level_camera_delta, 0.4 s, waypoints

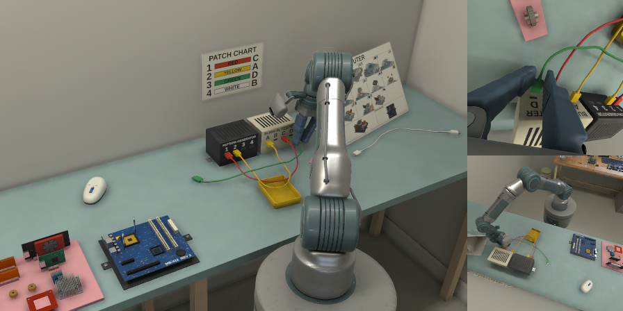R 245 1034 1643, -20 97 -11, -84 -23 -49, 17. Base. Camera 1909, 1 56 83, 100 -2 0

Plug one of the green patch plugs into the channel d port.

R497501507501501500483 B500500500
